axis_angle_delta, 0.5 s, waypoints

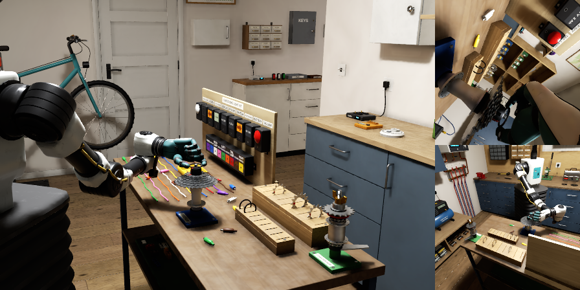R 484 -338 176, -77 -64 -8, 64 -77 -1, 24, tips 15 19 124, 15 72 126, 6 43 71, -10 40 63, -22 39 57. Base. Camera -752 -785 581, 93 28 -25, 29 -96 1

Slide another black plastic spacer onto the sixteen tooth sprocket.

position: 0.1 -0.2 -1.2; rotation: 0.64 -0.76 -0.11 0.4; gripper: 1.0; thumb: 0.0 0.4 0.0; index: 0.0 -0.5 -0.1; middle: 0.0 0.0 0.1; ring: 0.0 0.0 0.0; little: 0.0 0.0 0.0
